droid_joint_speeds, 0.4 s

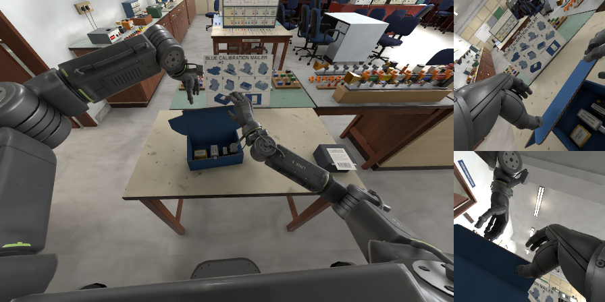R joints 38 35 -53 110 -55 -33 102, 601 -46 280, 86 43 -29, 30 3 95, 39, tips 12 13 105, 18 65 106, 3 65 106, -11 65 102, -23 68 92. L joints 99 28 -87 80 72 -70 44, 642 79 297, 0 0 -100, -98 21 0, 48, tips 12 -9 104, 18 -70 105, 3 -70 105, -11 -70 102, -23 -72 92. Torso joints 775. Base. Head -4 50. Camera 131 -6 591, 64 -4 -77, -7 -100 0

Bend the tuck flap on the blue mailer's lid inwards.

[0.01, -0.10, 0.01, -0.25, -0.18, 0.11, 0.20, 0.71, 0.000, 0.013, 0.000, 0.000, -0.019, 0.000, 0.000, -0.018, 0.001, 0.000, -0.018, 0.000, 0.000, -0.015, 0.001, 0.00, 0.00, 0.00, 0.01, 0.00, 0.00, 0.00, 0.40, 0.000, 0.000, 0.000, 0.000, 0.000, 0.000, 0.000, 0.000, 0.000, 0.000, 0.000, 0.000, 0.000, 0.000, 0.000, 0.001, 0.000, 0.000, 0.000, 0.00, 0.00]
